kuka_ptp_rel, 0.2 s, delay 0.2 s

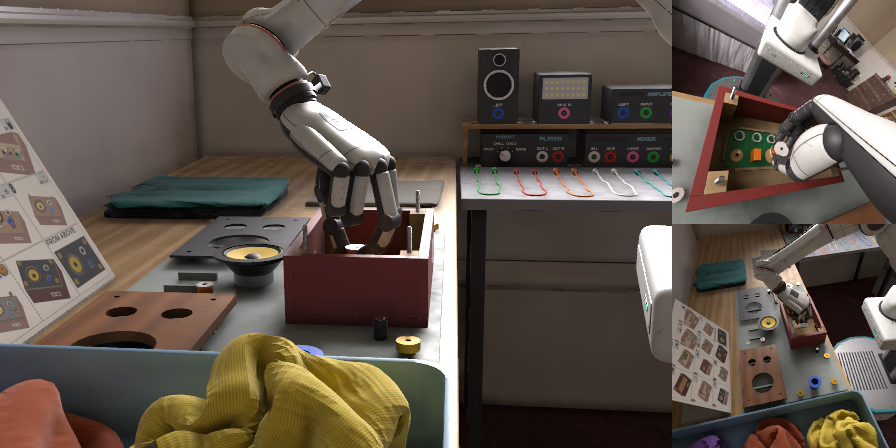R joints 3 39 84 -28 113 156, 545 -10 73, 0 0 -100, -95 32 0, 22, tips 22 46 176, 34 90 178, 9 88 178, -15 60 80, -31 60 72. Torso joints 450. Base. Camera 257 999 347, 29 -93 -23, -96 -29 -2

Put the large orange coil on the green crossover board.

PTP_REL {A1 -0.04, A2 0.24, A3 -0.04, A4 0.18, A5 -0.30, A6 0.15}
GRIP(7.0)
